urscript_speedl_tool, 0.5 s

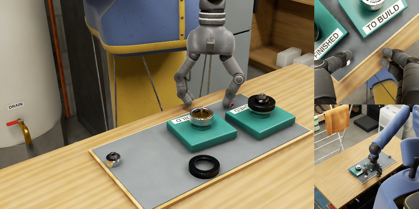R 112 457 835, -4 98 -21, -98 0 20, 70, tips 0 -47 175, 15 45 176, -15 45 176. Camera 494, -1 49 87, 100 3 0

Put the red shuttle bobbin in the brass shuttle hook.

speedl(in_tool([-0.012, -0.030, -0.033, 0.06, 0.10, -0.17]), a=5)
rq_move(166)
set_thumb([0.000, 0.018, -0.030])
set_index([0.000, -0.011, -0.023])
set_middle([0.000, -0.013, -0.023])
